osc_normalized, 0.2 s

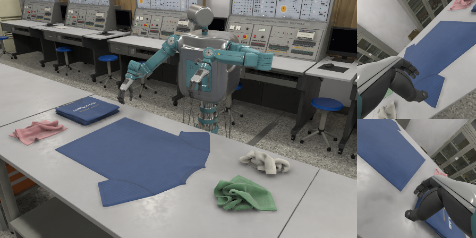R 523 -286 891, 0 0 -100, 100 1 0, 52, tips 15 13 124, 21 80 125, 4 80 125. L 470 203 1024, 0 0 -100, -100 -1 0, 52, tips 15 -14 125, 21 -80 125, 4 -80 126. Base. Camera 1764 1056 1598, -72 -54 -42, -60 80 0

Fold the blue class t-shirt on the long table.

[0.128, 0.072, -0.029, 0.000, 0.000, 0.000, -0.08, 0.000, 0.000, 0.000, 0.000, 0.000, 0.000, 0.000, 0.000, 0.000, 0.003, 0.116, -0.202, 0.000, 0.000, 0.000, -0.07, 0.000, 0.000, 0.000, 0.000, 0.000, 0.000, 0.000, 0.000, 0.000, 0.000, 0.000, 0.000]
